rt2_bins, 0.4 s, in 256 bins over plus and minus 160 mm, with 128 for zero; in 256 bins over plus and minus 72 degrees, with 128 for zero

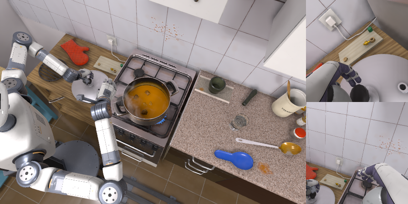R 459 37 433, -14 53 -84, 75 61 26, 96, tips 15 -12 123, 21 106 124, 4 106 125, -13 107 122, -28 104 102. L 419 377 81, 0 -1 -100, -76 -65 0, 47, tips 15 -16 124, 24 -78 125, 6 -78 125, -10 -41 66, -21 -39 59. Base. Camera 427 -516 1326, 24 38 -89, 89 -46 5

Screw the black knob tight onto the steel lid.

0 128 128 128 128 128 128 0 128 128 128 128 128 128 128 128 128 128 128 128 128 128 128 127 129 128 128 127 207 147 128 124 128 128 132 128 128 132 128 128 128 128 128 128 128 128 128 128
